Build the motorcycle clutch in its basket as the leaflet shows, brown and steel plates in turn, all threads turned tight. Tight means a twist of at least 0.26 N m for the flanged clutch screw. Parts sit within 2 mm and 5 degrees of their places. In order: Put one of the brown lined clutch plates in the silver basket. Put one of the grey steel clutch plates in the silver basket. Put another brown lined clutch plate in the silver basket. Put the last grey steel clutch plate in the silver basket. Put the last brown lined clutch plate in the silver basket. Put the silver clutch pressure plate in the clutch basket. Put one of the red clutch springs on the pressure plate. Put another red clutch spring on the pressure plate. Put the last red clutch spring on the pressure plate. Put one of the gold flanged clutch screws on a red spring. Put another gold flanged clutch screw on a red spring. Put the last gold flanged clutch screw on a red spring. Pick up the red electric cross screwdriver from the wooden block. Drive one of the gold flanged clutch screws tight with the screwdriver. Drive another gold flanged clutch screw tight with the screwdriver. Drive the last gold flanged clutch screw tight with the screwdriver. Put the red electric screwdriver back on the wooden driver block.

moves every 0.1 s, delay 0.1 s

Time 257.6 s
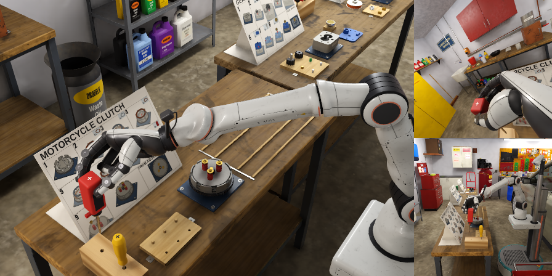C540 R436692444444544430422500563036t518538679i532595677m505596675r486557594l470556584e601648466

R531496529
R532500530499499499500
R532500530
R532501530
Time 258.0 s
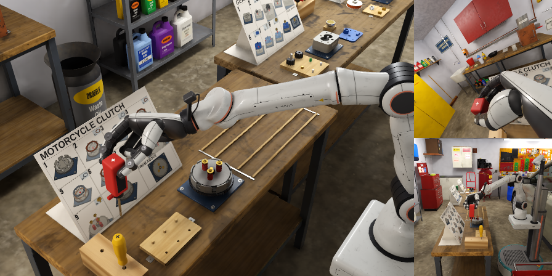C540 R448690457444544430422501563036t518538679i532595677m505596675r486557594l470556584e611643469

R532501530499499500500
R532500530
R533500530499499499500
R533500530
